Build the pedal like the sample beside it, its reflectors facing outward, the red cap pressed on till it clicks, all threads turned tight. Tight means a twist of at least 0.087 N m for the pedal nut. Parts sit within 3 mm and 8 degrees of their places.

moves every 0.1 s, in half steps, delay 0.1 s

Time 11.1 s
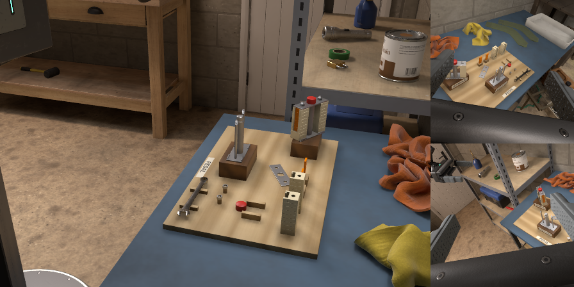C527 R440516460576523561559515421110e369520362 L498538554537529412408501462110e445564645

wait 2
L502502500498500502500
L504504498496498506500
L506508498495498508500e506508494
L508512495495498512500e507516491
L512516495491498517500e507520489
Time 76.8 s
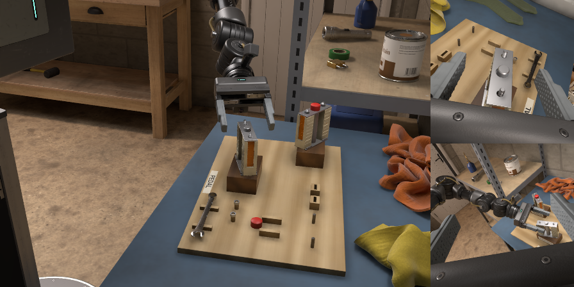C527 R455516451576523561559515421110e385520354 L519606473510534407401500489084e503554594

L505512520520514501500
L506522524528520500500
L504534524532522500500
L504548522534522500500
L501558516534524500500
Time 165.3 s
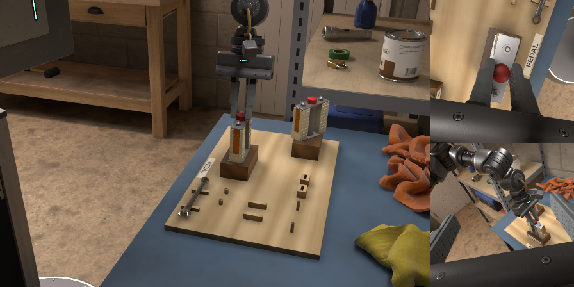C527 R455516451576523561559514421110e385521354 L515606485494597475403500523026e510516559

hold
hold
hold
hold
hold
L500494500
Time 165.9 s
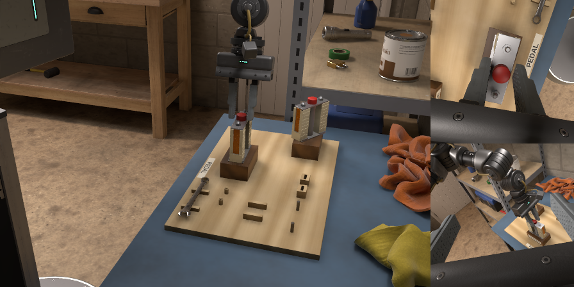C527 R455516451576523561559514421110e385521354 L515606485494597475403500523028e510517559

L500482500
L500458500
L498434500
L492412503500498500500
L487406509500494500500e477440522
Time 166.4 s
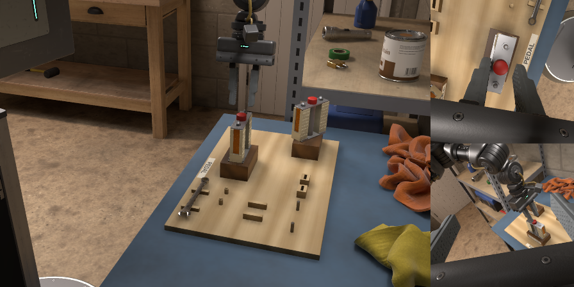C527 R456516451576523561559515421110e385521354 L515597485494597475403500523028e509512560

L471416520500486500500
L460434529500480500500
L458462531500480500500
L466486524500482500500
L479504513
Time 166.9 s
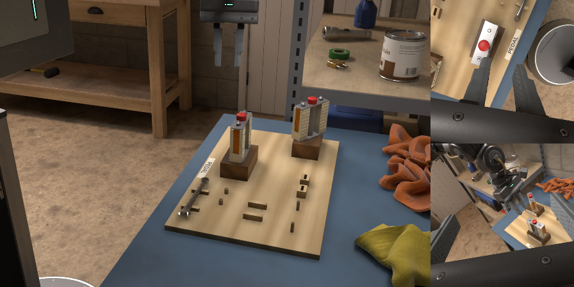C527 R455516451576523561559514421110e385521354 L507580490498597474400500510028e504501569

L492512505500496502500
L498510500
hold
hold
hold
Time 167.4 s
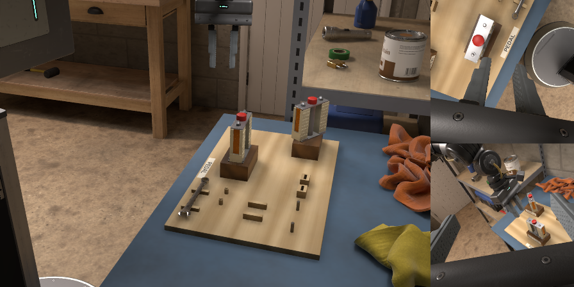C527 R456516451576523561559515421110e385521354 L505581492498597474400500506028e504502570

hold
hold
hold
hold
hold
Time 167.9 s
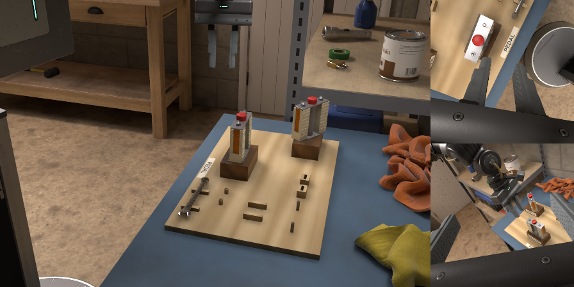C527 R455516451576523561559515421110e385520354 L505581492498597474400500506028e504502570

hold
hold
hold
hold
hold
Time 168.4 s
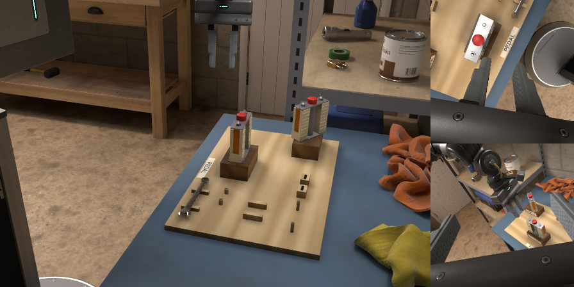C527 R455516451576523561559515421110e385521354 L505581492498597474400500506028e504502570

done
